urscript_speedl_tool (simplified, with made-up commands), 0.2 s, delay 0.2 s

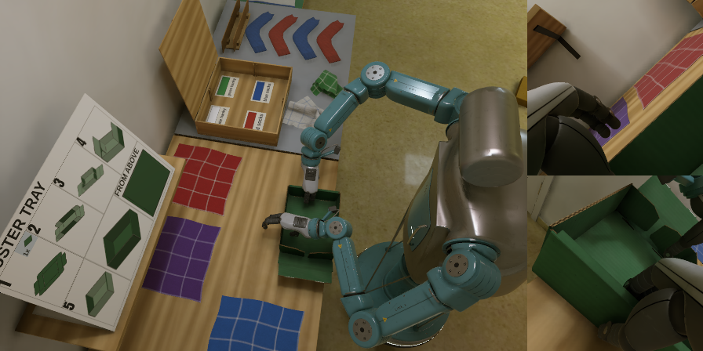R 161 1235 677, 1 100 8, -15 8 -99, 4, tips 17 44 123, 22 63 124, 5 63 123. L 44 1198 525, -46 88 10, 86 47 -20, 82, tips 18 8 120, 21 -89 125, 4 -89 125. Base. Camera 1256, 0 85 52, 100 0 0

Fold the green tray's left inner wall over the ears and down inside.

right: speedl(in_tool([0.000, 0.000, 0.000, 0.00, 0.00, 0.00]), a=5)
right: rq_move(255)
right: set_thumb([0.000, 0.000, 0.000])
right: set_index([0.000, 0.000, 0.000])
right: set_middle([0.000, 0.000, 0.000])
left: speedl(in_tool([-0.019, -0.020, -0.086, -0.07, 0.20, 0.40]), a=5)
left: rq_move(72)
left: set_thumb([0.001, -0.010, -0.001])
left: set_index([0.000, 0.000, 0.000])
left: set_middle([0.000, 0.000, 0.000])
set_base([0.000, 0.000, 0.00])
